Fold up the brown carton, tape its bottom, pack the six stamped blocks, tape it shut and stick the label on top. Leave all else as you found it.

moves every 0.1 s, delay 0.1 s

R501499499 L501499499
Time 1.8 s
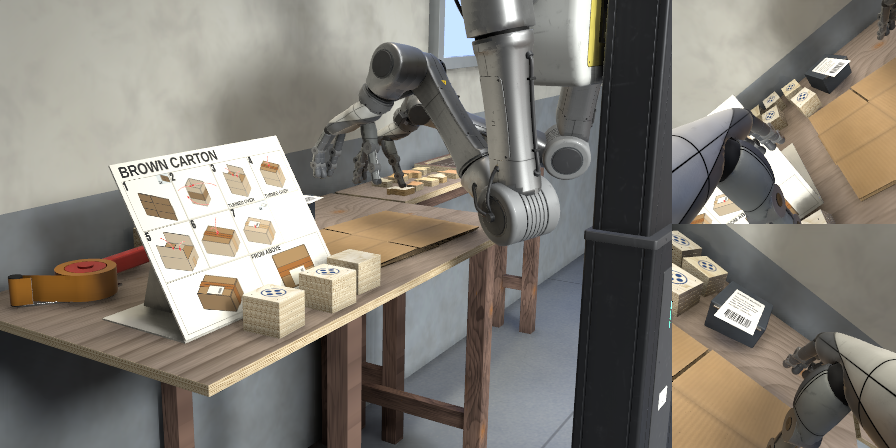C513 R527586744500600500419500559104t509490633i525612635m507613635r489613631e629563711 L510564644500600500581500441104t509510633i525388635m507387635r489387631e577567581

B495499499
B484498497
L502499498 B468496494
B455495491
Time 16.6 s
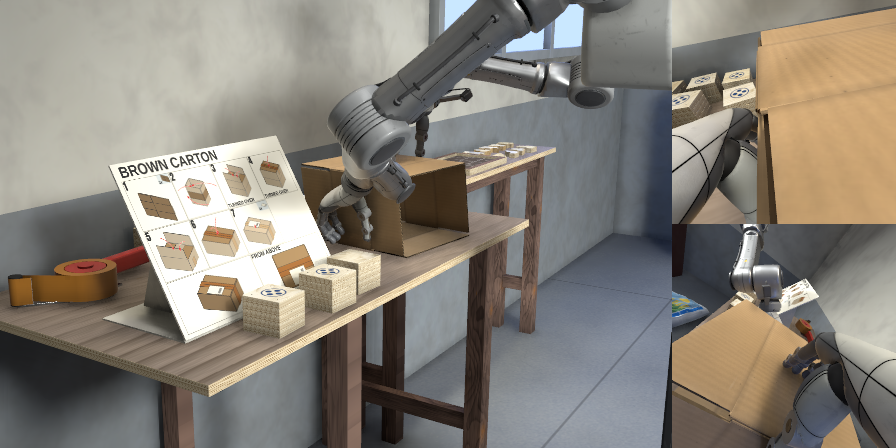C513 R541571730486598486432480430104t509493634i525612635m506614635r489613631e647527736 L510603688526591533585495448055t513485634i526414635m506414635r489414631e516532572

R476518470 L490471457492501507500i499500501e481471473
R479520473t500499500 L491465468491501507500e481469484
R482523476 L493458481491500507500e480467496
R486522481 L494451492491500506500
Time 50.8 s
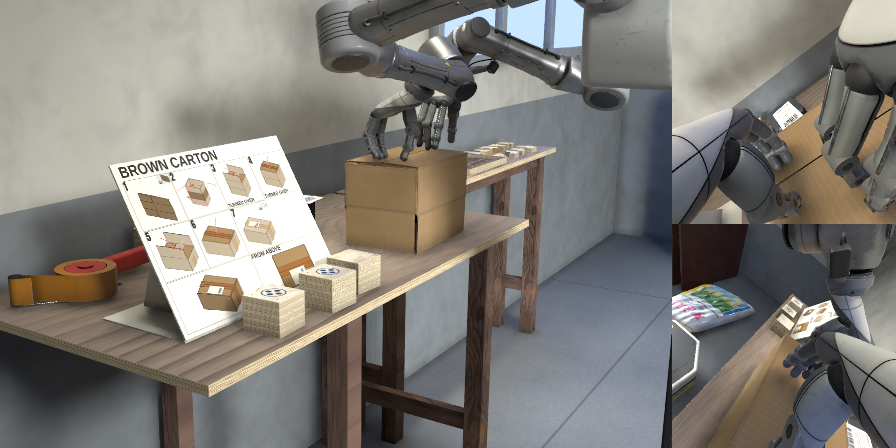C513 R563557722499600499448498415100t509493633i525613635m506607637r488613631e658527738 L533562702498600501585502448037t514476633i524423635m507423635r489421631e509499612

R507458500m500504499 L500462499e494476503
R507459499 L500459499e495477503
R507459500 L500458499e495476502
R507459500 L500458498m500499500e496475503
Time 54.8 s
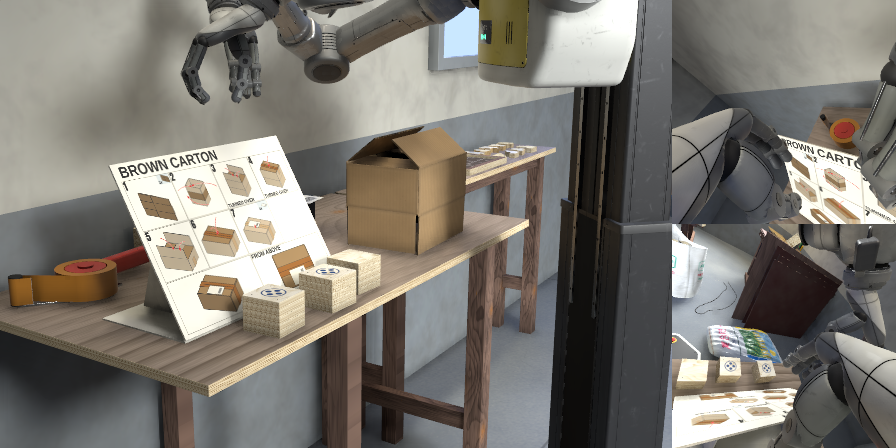C513 R459523637501600499535499406104t509490633i525613635m506613635r488613631e498511724 L455523596498600499594502535039t514477634i524422636m507421635r489421631e505476522

R502499500 B517497547
B514497539
B511498530
B507499521
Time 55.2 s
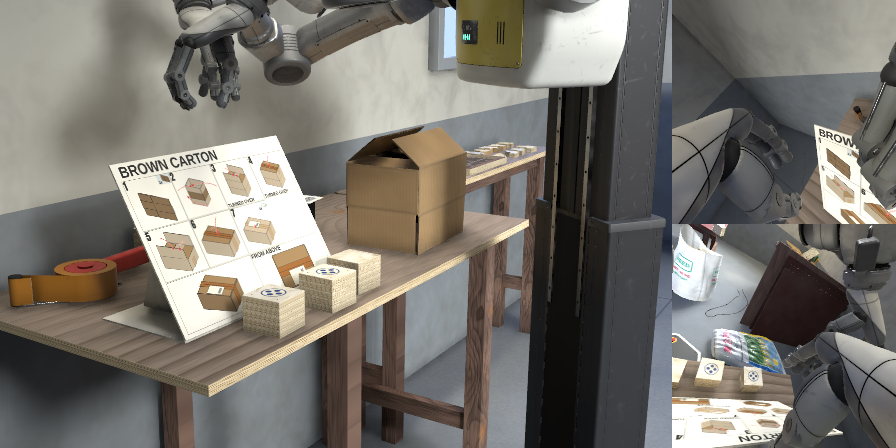C513 R452523617501600499547499412104t509490633i525613635m506613635r488613631e477511707 L452523576498600499588502547039t514477634i524422636m507421635r489421631e513476508

B504499511
hold
hold
hold
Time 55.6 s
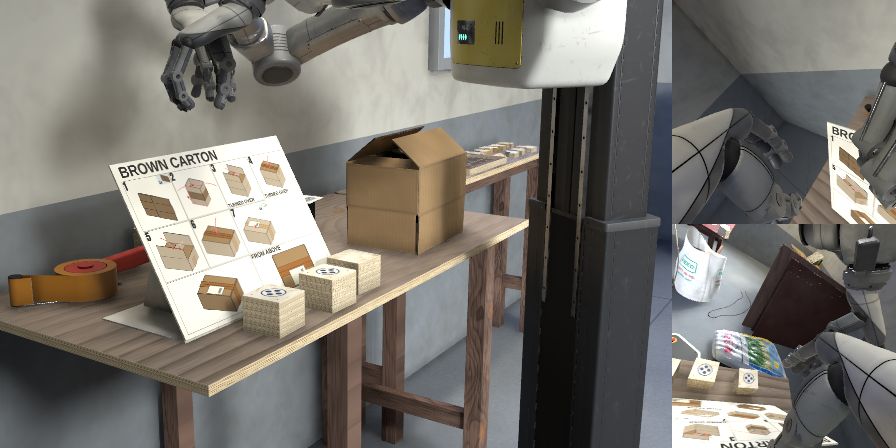C513 R451523613501600499550499413104t509490633i525613635m506613635r488613631e472511702 L453522572498600499587502550039t514477634i524422636m507421635r489421631e516476505

hold
hold
hold
R501499499501501500500
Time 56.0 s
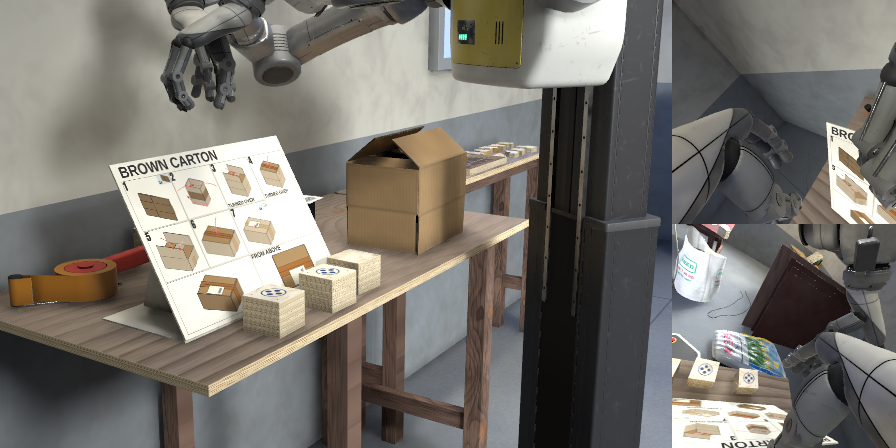C513 R450523613501600499550499413104t509490633i525613635m506613635r488613631e472511702 L452523572498600499587502550039t514477634i524422636m507421635r489421631e516476505

R501500499503504499500
R500502498506508498500e495493496
R498504496509511497500
R496505495511516496500e492487495
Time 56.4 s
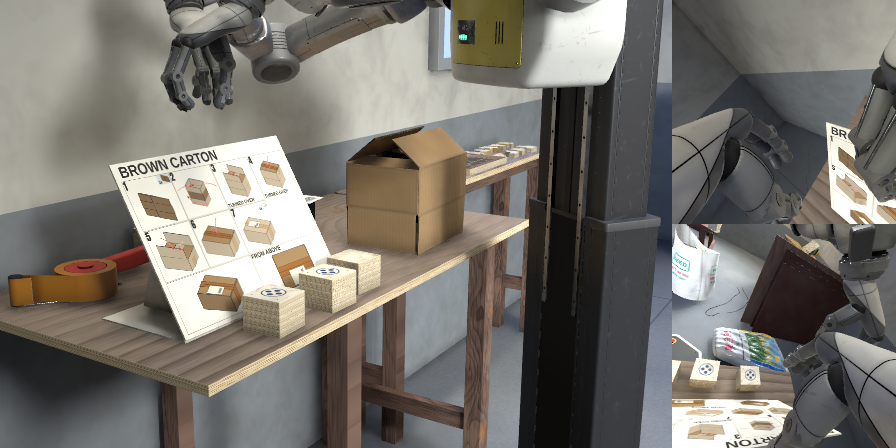C513 R450524613503600505543503410104t509490633i525613635m506613635r488613631e471510702 L452522572498600499587502550039t514477634i524422636m507421635r489421631e516476505

R495507494513520495500e490482495
R493508495515524496500e489479495
R490508496517529497500e489478494
R487509497517533498500e490476495
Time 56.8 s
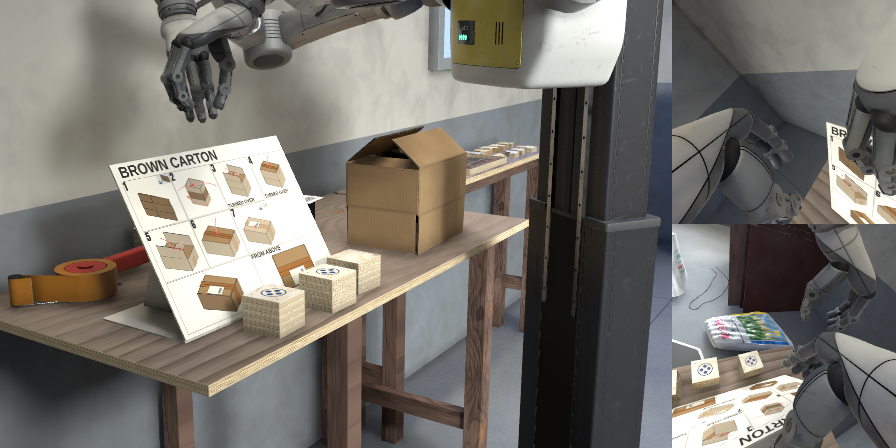C513 R447527611514596523514521403104t509490633i525613635m506613635r488613631e467502700 L452523572498600499587502550039t514477634i524422636m507421635r489421631e516476505

R484509499517537500500e490473495
R480510501516539502500e490470495
R476509504514541505500e491470495
R472508507513543508500e493470497
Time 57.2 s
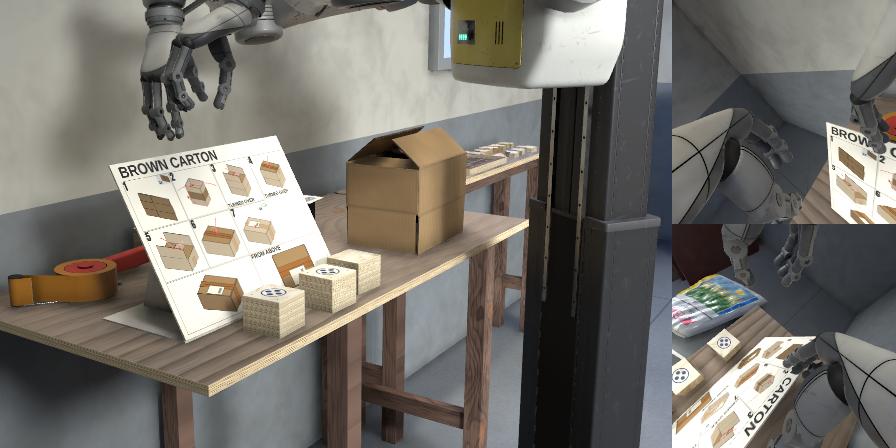C513 R440532612531589534463544418104t509490633i525613635m506613635r488613631e463491698 L452523572498600499587502550039t514477634i524422636m507421635r489421631e516476505

R469507510511544511500e494470497
R465505514508544513500e495470497
R463501518506542515500e497470499
R462498520504540517500e498472499 Le500500500
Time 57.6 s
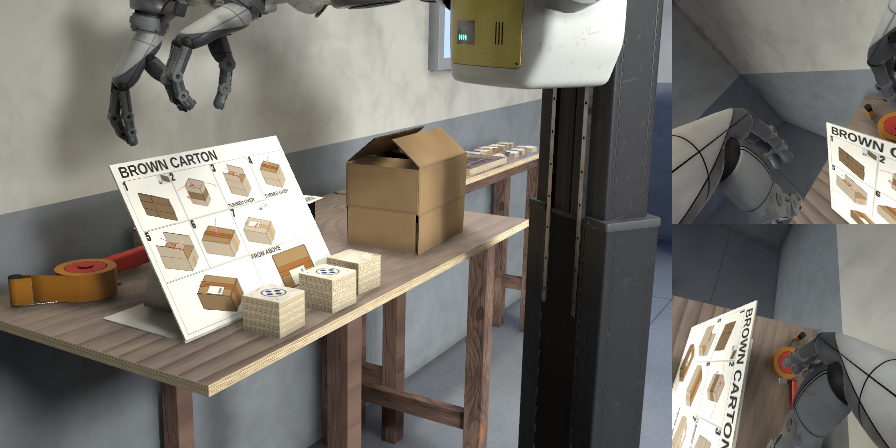C513 R425535616538589524417544466104t509490633i525613635m506613635r488613631e460478697 L452522572498600499587502550039t514477634i524422636m507421635r489421631e516476505

R462496522502537518500e498474499
R464493523500533518500e500476500
R466490524499530518500e501477501
R471490523498526517500e501482500
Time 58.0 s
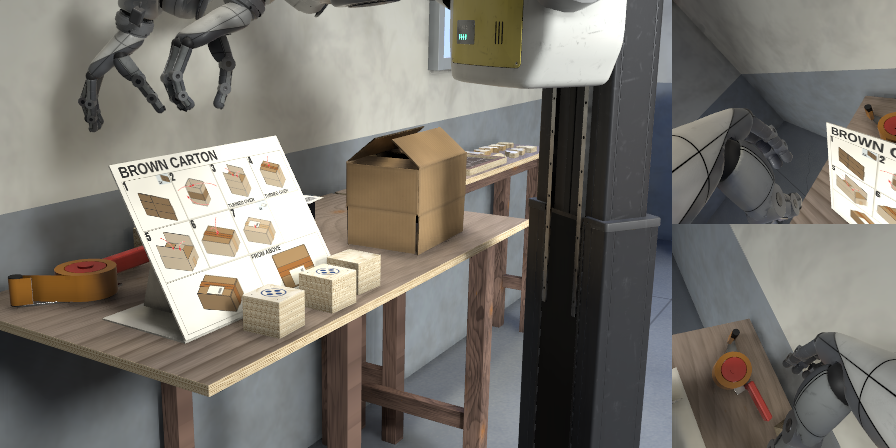C513 R408534625523597509404522515104t509490633i525613635m506613635r488613631e460466698 L452523572498600499587502550039t514477634i524422636m507421635r489421631e516476505

R475489521498522515500e501486500
R480490518498517513500e501488500
R485491514498513510500e500491498
R491493509499508507500e500494498
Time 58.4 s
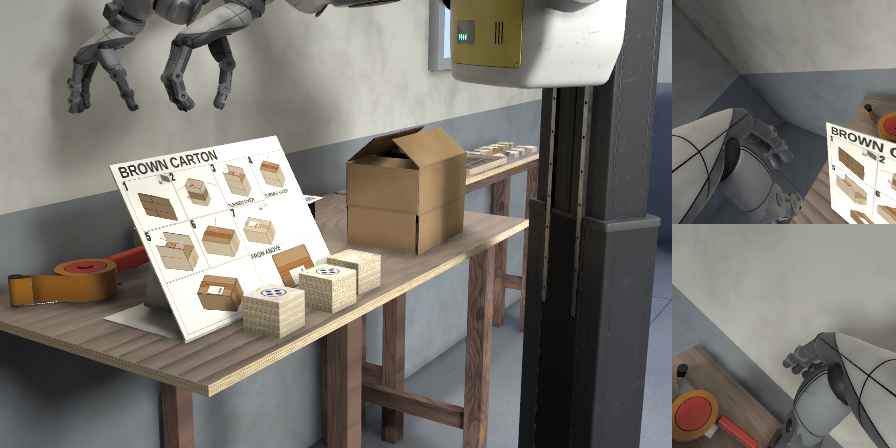C513 R397530633505600501410504543104t509490633i525613635m506613635r488613631e461458699 L452522572498600499587502550039t514477634i524422636m507421635r489421631e516476505

R496496504500504504500e499497496
R500498501e499500497
hold
hold
R502510500t501505501i500495501m500497500r500497500
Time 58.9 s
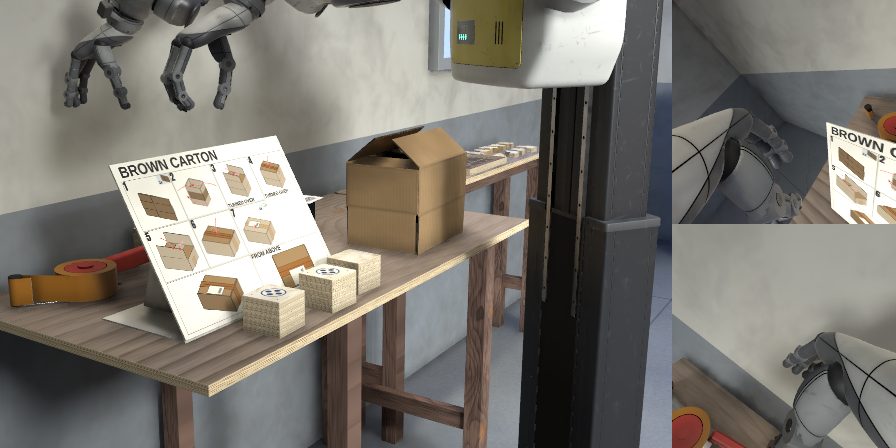C513 R394529635500600500412500548104t509490633i525613635m506613635r488613631e461456699 L452523572498600499587502550039t514477634i524422636m507421635r489421631e516476505

R501524499t501508501i500491501m500494500r500494500
R501540499t502510500i500489500m500491500r500491500
R501550499t502510500i500490500m500490500r500490500
R502555500t502510500i500490500m500489500r500490500e495532489
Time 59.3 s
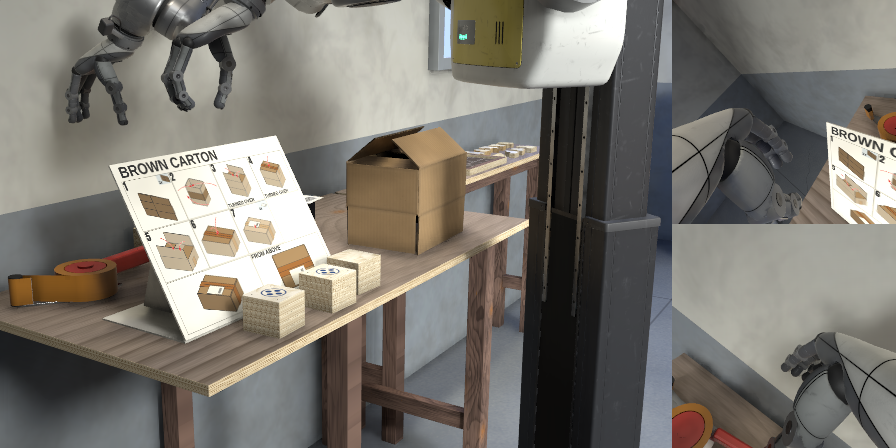C513 R394538635500600500412500548090t510498634i525603636m506607635r488607631e460462698 L453522572498600499587502550039t514477634i524422636m507421635r489421631e516476505

R502555500t502510500i500490500m500489500r500490500e496531487
R502554500t502510500i500489500m500489500r500489500e498534488
R502555499t501504500i500496500m500494500r500490500e499536486
R502556499t501504500i500496500m500495500r500495500e500537484
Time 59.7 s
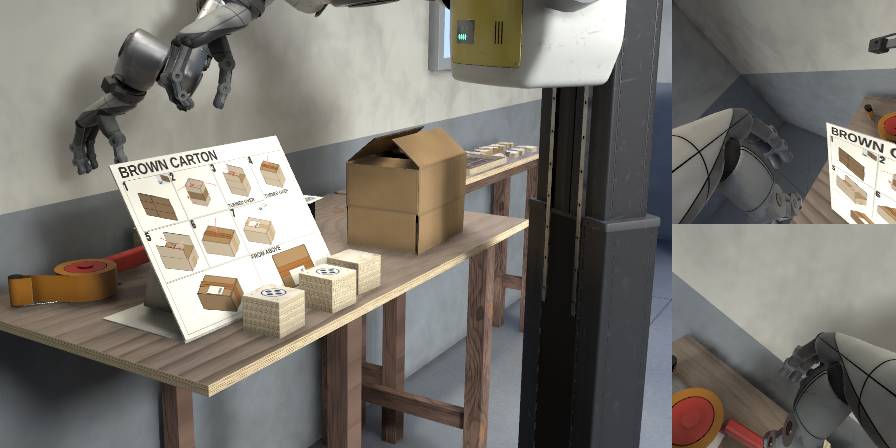C513 R394562635501600501412500548064t512511634i525590635m506593635r488593631e459475694 L452522572498600499587502550039t514477634i524422636m507421635r489421631e516476505

R502553499t500502500m500499500r500497500e501537483
R502544500t500511499i499493499m500497499e502532485
R502531500t500501500i500499500m500498500e502524488
R502515500t500506500i500497500m500497500
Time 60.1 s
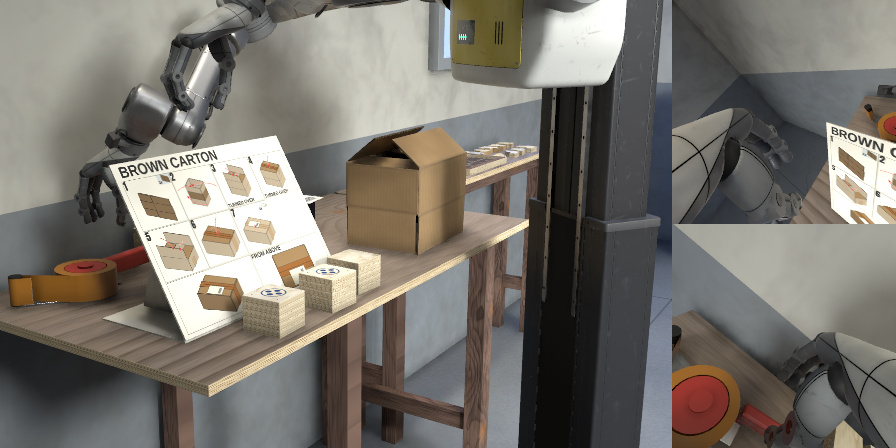C513 R394585635501600501412501548054t513516634i525585635m506588635r488587631e460489688 L452523572498600499587502550039t514477634i524422636m507421635r489421631e516476505

Rt499496500i500503500m500499500
Ri500502500
hold
R501499499
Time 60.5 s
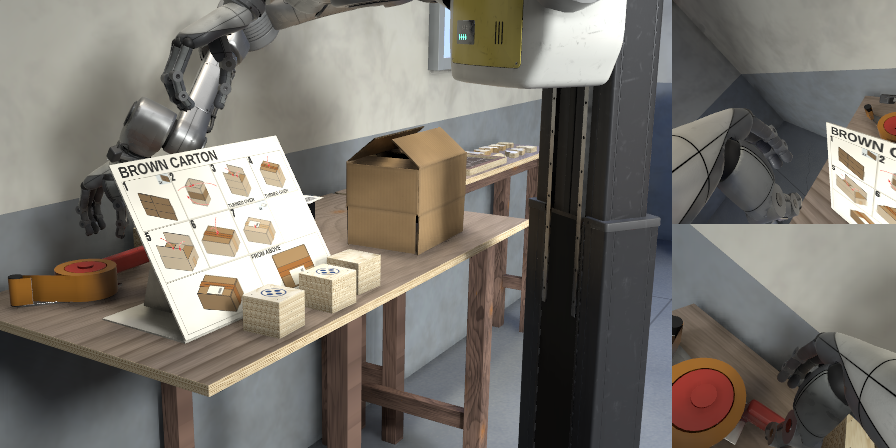C513 R394589635500600500412500548053t513517634i525585635m506586635r488587631e460492687 L453522572498600499587502550039t514477634i524422636m507421635r489421631e516476505

hold
R501503499
R501510499
R500518499
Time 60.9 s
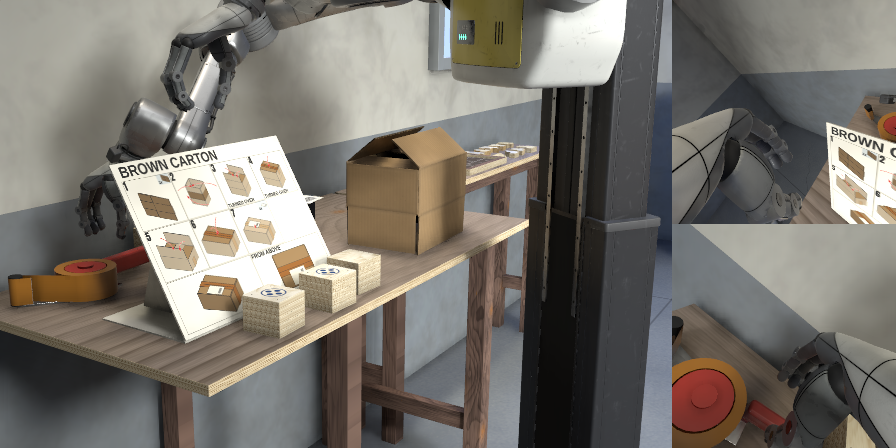C513 R394589635500600500412500548054t513515634i525586635m506586635r488587631e460492687 L452522572498600499587502550039t514477634i524422636m507421635r489421631e516476505

R499525499500499501500
R499527499
R501525500e504519486
R502519500e503514488
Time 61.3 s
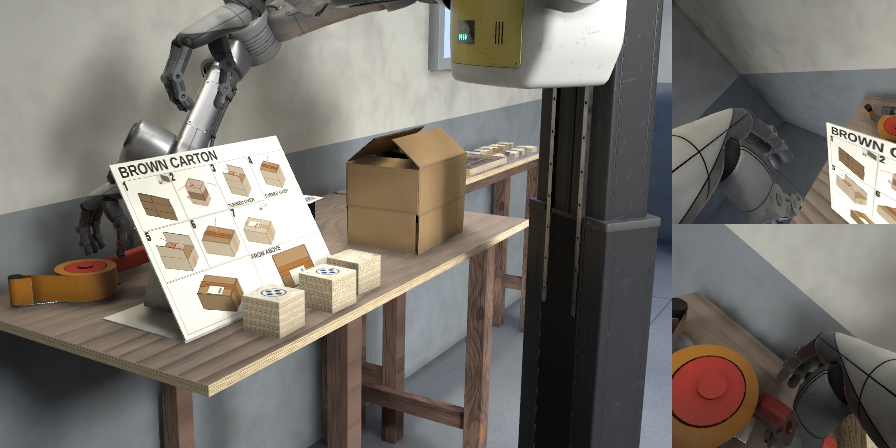C513 R393600635500600500412500547054t513515634i525586635m506586635r488587631e462500683 L452523572498600499587502550039t514477634i524422636m507421635r489421631e516476505

R502512500
R501506499
hold
R501499500
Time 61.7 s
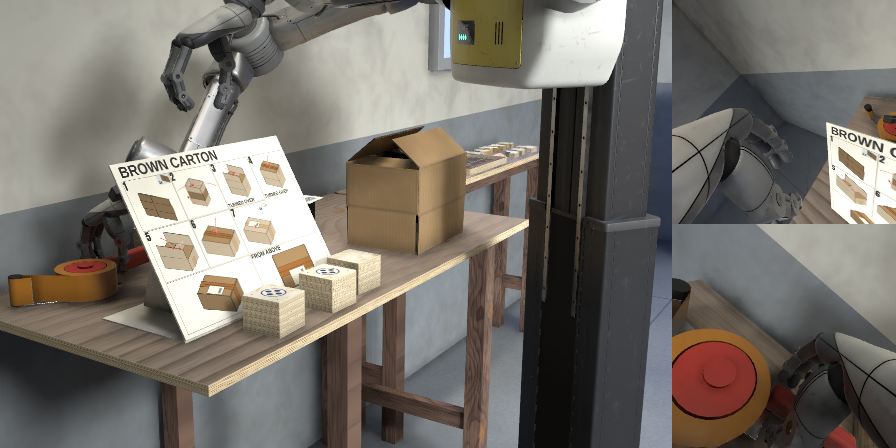C513 R394606635500600500412500547054t513515634i525586635m506586635r488587631e463504680 L452522572498600499587502550039t514477634i524422636m507421635r489421631e516476505

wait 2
Rt501503500i500497500m500497500r500496500
Rt501505500i500495500m500496500r500495500
Ri500495500m500496500r500495500
Rt501504500i500495500m500496500r500495500
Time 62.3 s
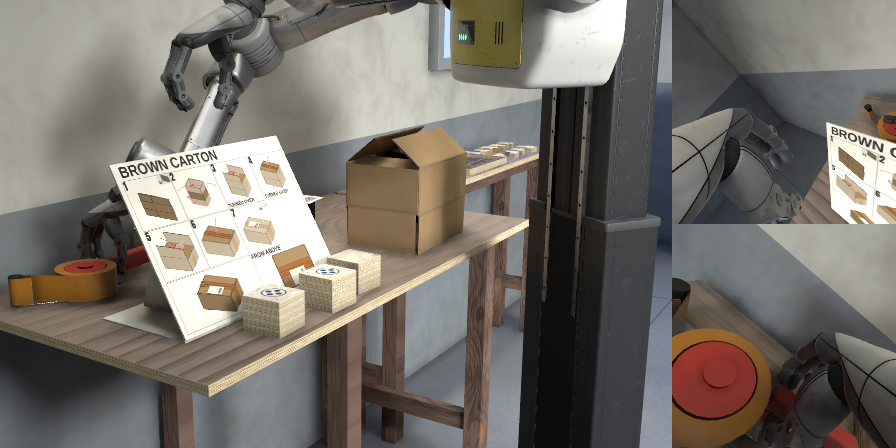C513 R393606635500600500412500547049t513518634i525583635m506584635r488584631e463504680 L452522572498600499587502550039t514477634i524422636m507421635r489421631e516476505

Rt500503500i500495500m500496500r500495500
Rt500503500i500495500m500496500r500495500
Rt500503500i500495500m500496500r500495500
Rt500503500i500495500m500496500r500495500
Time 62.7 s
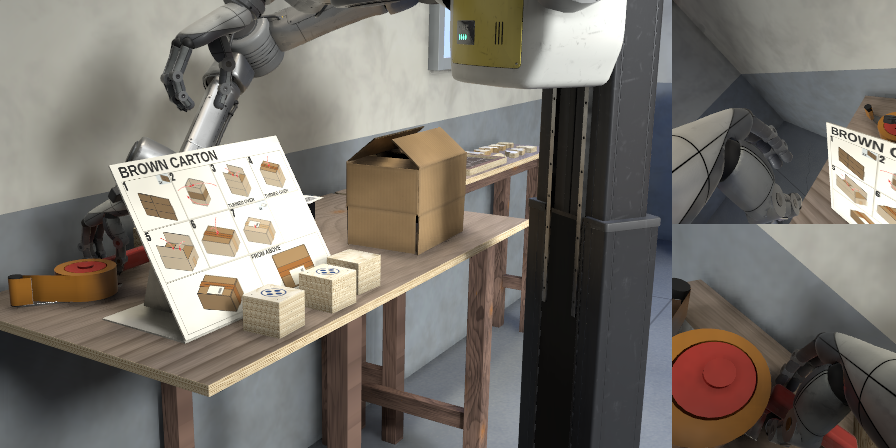C513 R393606635500600500412500547040t514522634i525577635m506579635r488577631e463504680 L452523572498600499587502550039t514477634i524422636m507421635r489421631e516476505

Rt500503500i500495500m500496500r500495500
Rt500503500i500495500m500496500r500495500
Rt500503500i500495500m500496500r500495500
Rt501503501i500495500m500496501r500495500
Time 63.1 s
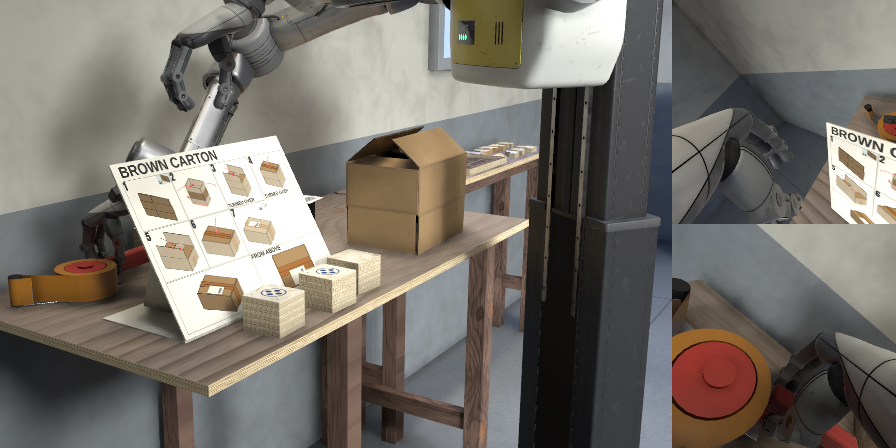C513 R393606635500600500412500547030t514525634i525570635m506574635r488571631e463504680 L452523572498600499587502550039t514477634i524422636m507421635r489421631e516476505

Rt501504501i500495500m500496501r500495500
Rt501504500i500500499m500496500r500494500
Rt501506500i500501500m500494500r500494500
Rt500502500i500502500m500495500r500499500
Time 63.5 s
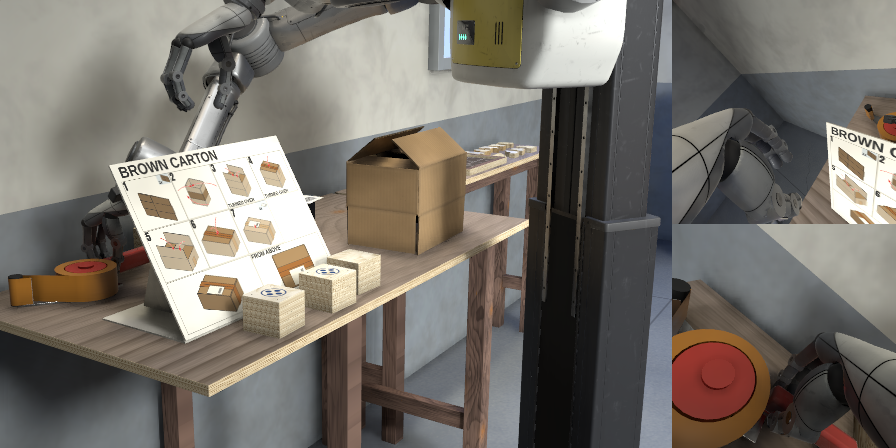C513 R393606635500600500412500547022t515529635i525566635m506569636r488565632e463504680 L452523572498600499587502550039t514477634i524422636m507421635r489421631e516476505

Rm500495500
Rt501508498i500497499m500498499r500497499
Rt502520494i499491497m500496497r500496498
Rt503530490i498486495m500493496r500494498
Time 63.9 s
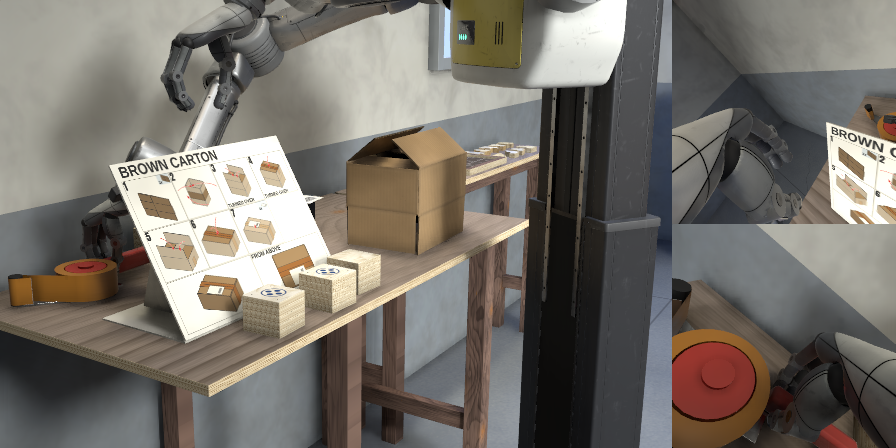C513 R393606635500600500412500547019t515531635i525566635m506565636r488564632e463504680 L452523572498600499587502550039t514477634i524422636m507421635r489421631e516476505

Rt503532488i498486495m500491496
Rt503531488
Rt503530488
Rt503530488
Rt503530489r501493498
Rt503529489i498486495
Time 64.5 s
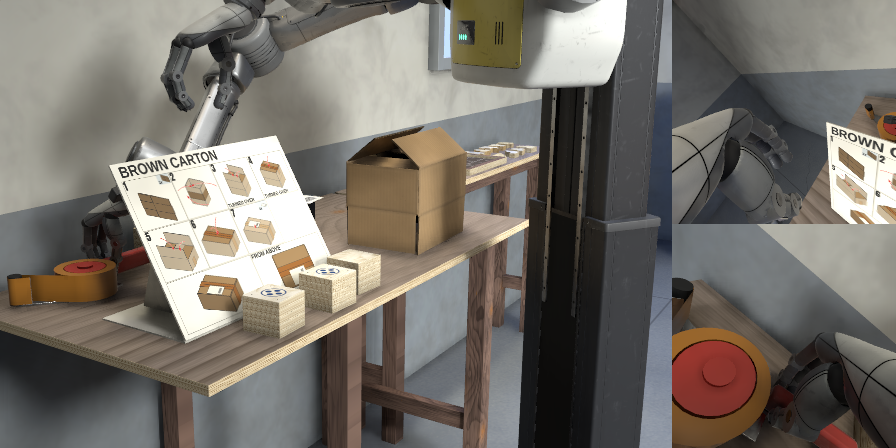C513 R393606635500600500412500547016t516533634i524565635m507565635r489564632e463504680 L452522572498600499587502550039t514477634i524422636m507421635r489421631e516476505

Rt503530489
Rt503530489r500493497
Rt503530488
Rt503530488
Rt503530489r500494498
Rt503530489
R501496499501500499500t503530489
R501490499504499498500t502530489
R501484498508496497500t502530489
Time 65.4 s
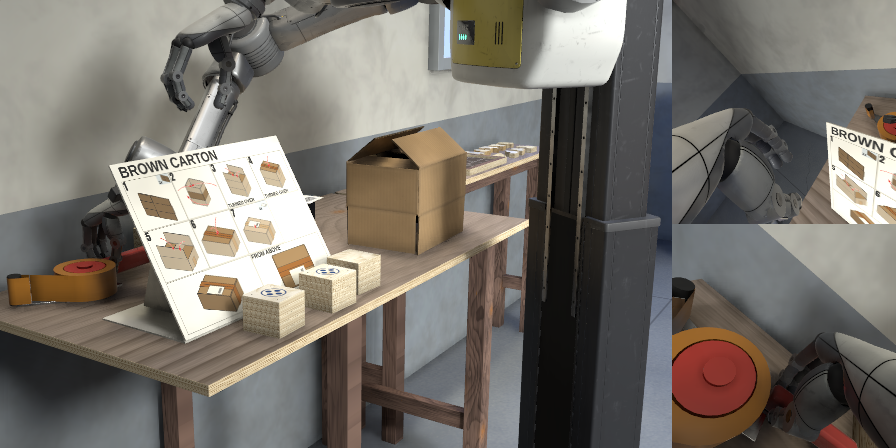C513 R393606635501600501412500547016t516533634i524565635m507565635r488564632e463504680 L452523572498600499587502550039t514477634i524422636m507421635r489421631e516476505

R501480498510491496500t502530488
R501481498509487496500t502530488
R501483499508484497500t502530488
R501485500507483497500t502530488e495486499
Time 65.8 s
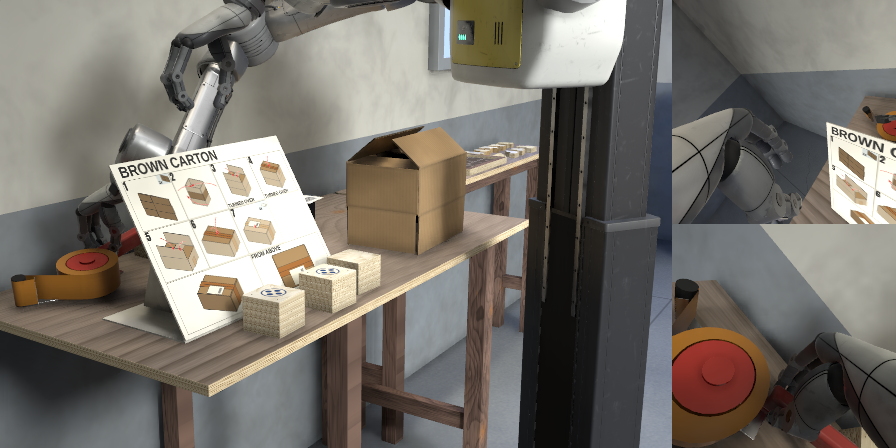C513 R393599635504599515406499533016t516532634i524565635m507564635r488563631e460499679 L452523572498600499587502550039t514477634i524422636m507421635r489421631e516476505

R501487499506483497500t502530488
R501487499506483498500t502530488
R501487498506483499500t502530488
R501488499507482499500t502530488
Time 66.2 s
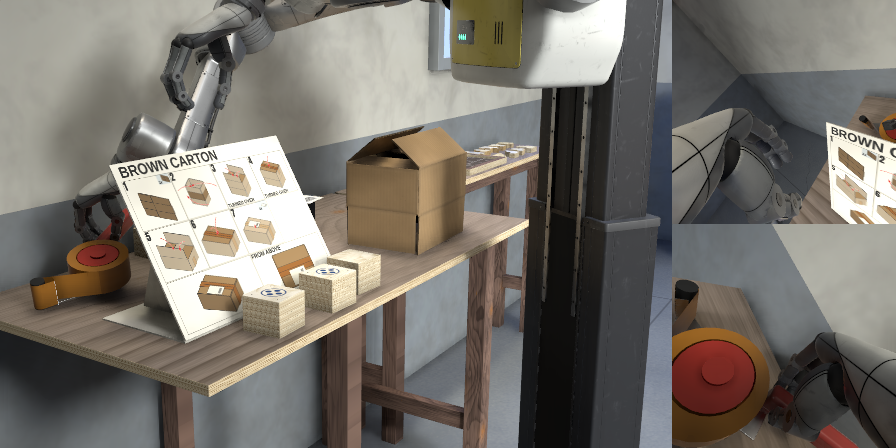C513 R393594635501597526400499509016t516532634i524566635m507564635r488563631e459493680 L452523572498600499587502550039t514477634i524422636m507421635r489421631e516476505

R501488499507482499500t502530488
R501487498507483500500t502530488e497487499
R501487496507483501500t502530488
R500485494508484501500t502530488
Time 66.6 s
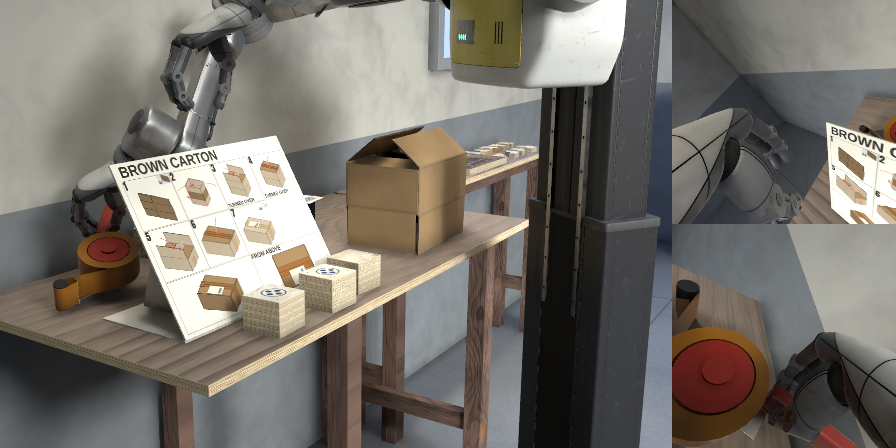C513 R392590635493593536402499482016t516532634i524566635m507564635r488563631e458488682 L452522572498600499587502550039t514477634i524422636m507421635r489421631e516476505

R499486494509484501500t502530488r500496499
R497485492509484502500t502530488
R497485491509485504500t502530488
R498488493507488503500t501530488
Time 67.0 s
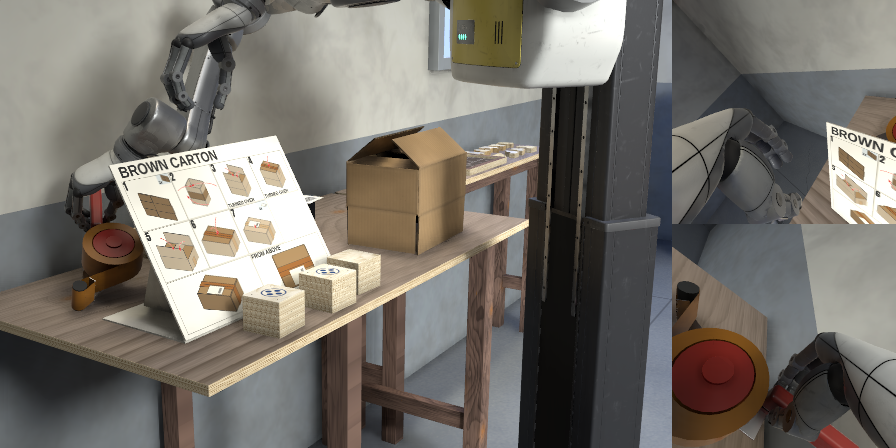C513 R390584632480587544409499460016t516533634i524566635m507565635r488563632e457483682 L452523572498600499587502550039t514477634i524422636m507421635r489421631e516476505

R500493496t501530488
R501497499t501530488
R502498500500500500500t501530488
Rt501530488
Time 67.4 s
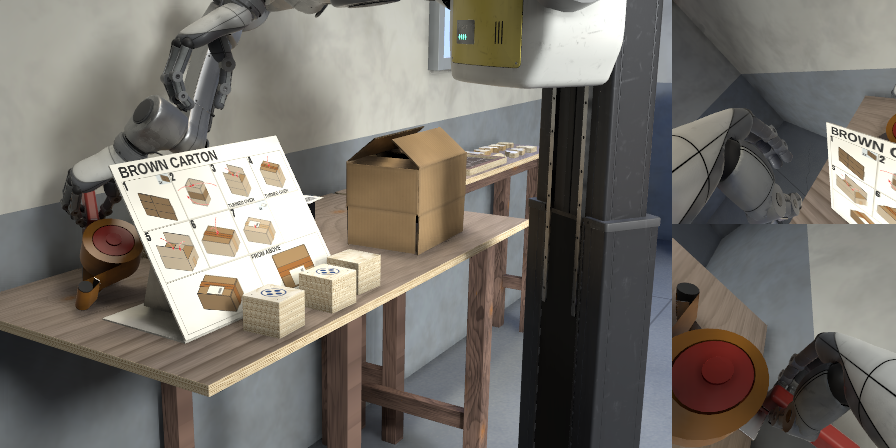C513 R389582631474585546412499453016t516533634i524566635m507565635r488563632e457482681 L452523572498600499587502550039t514477634i524422636m507421635r489421631e516476505

Rt501530488
R500495497502496501500t501530488
R499490494506490503500t501530488e498495493
R498487491508486505500t501530488e498493493
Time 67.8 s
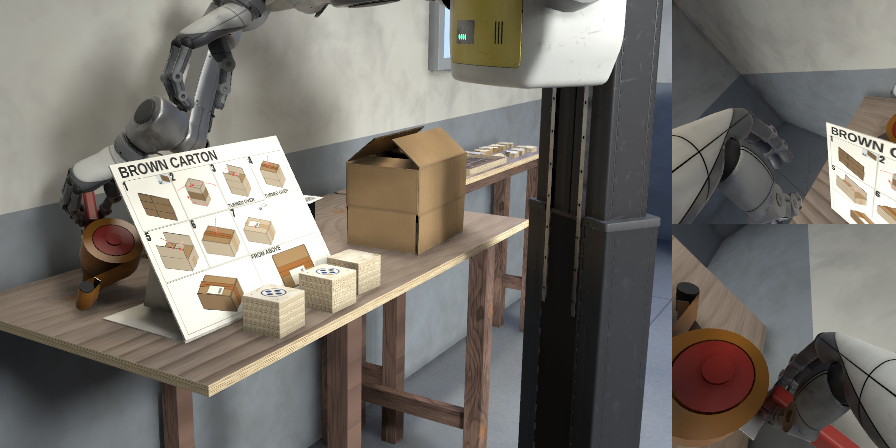C513 R389581630471583547414499449016t516533634i524566635m507565635r488563632e457482681 L452523572498600499587502550039t514477634i524422636m507421635r489421631e516476505

R497486490508485506500t501530488e498494493
R497487491508485506500t501530488
R497488492508485506500t501530488
R497488492508485507500t501530488
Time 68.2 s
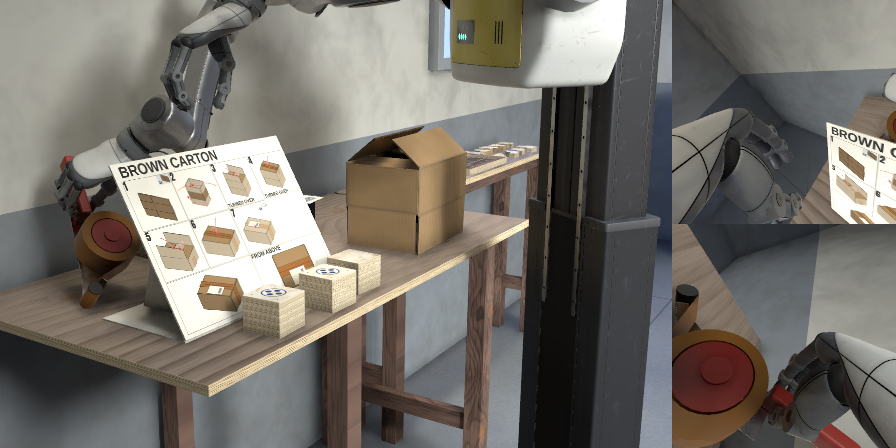C513 R386576627453573548428499431016t516533634i524566635m507565635r488563632e456478680 L452523572498600499587502550039t514477634i524422636m507421635r489421631e516476505

R497489493507485508500t501530488
R497489493506485508500t500530488
R496490494506485508500t500530488
R496490495507486510500t500530488e502509506
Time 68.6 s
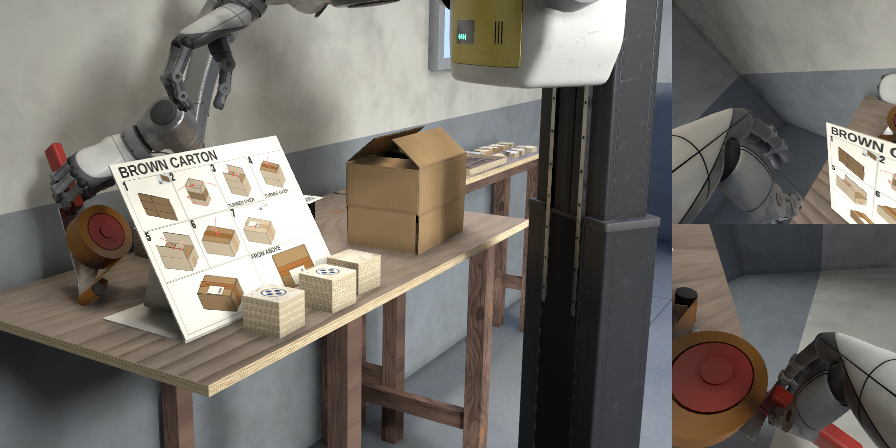C513 R383572623434562543445499417016t516533634i524566635m507565635r488563632e457478681 L452523572498600499587502550039t514477634i524422636m507421635r489421631e516476505

R496490497507487511500t500530488e502514507
R495489499506488512500t500530488e502511506
R494486500506489513500t500530488i499485494e501507503
R494482501506489514500t500530488e500502501
